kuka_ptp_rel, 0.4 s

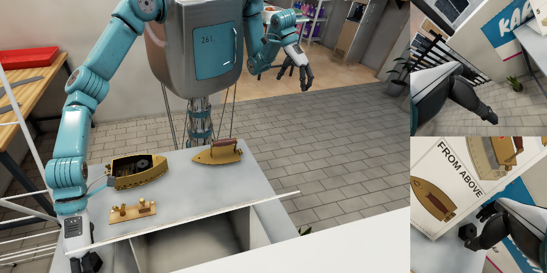R joints 15 52 -4 57 46 -41 -3, 437 -652 55, -5 -13 -99, 94 -34 0, 60, tips 15 9 125, 21 85 126, 4 84 126. L joints 13 9 -16 143 0 -115 19, 368 180 241, 0 0 -100, -100 0 0, 96, tips 15 12 123, 21 -106 124, 4 -106 125. Torso joints 422. Base. Camera 780 -547 618, -61 46 -65, 60 80 -1

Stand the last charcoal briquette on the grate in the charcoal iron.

R: PTP_REL {A1 1.81, A2 -1.83, A3 -1.00, A4 -4.34, A5 0.49, A6 2.60, A7 -2.75}
R: GRIP(44.5)
R: SET_thumb({thumb_x 0.1, thumb_y 3.2, thumb_z 0.0})
R: SET_index({index_x 0.0, index_y -3.9, index_z 0.0})
R: SET_middle({middle_x 0.0, middle_y -5.7, middle_z 0.1})
